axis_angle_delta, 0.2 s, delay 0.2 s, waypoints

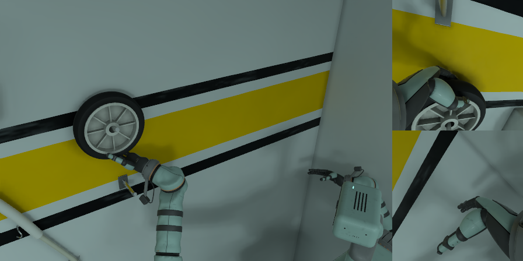R 405 -354 1387, 42 90 9, 89 -39 -25, 81, tips 13 -10 103, 18 89 104, 3 90 105. L 519 498 1735, 25 80 54, -97 21 14, 37, tips 13 -20 104, 17 -69 105, 4 -69 105. Camera -312 751 2251, 73 -49 -47, -55 -83 0

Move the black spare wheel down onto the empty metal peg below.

right position: 0.0 0.0 0.0; rotation: 0.03 -1.00 -0.07 0.1
left position: -0.5 0.3 0.7; rotation: -0.03 0.33 0.94 3.5; gripper: 2.2; thumb: 0.3 -3.5 -1.5; index: 0.0 2.2 -0.4; middle: 0.0 1.4 -0.3
